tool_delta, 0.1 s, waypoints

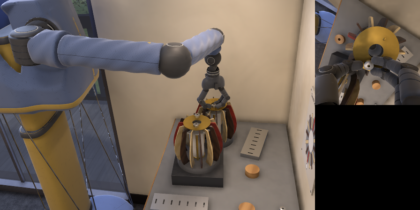R 196 852 1387, 0 100 -1, 98 0 19, 18, tips 0 -22 159, 15 19 160, -15 18 159. Base. Camera 1071, -5 51 86, 100 10 0

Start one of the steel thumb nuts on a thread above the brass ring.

R499500496500500435506t500497500i500503499m500503500 B500500500
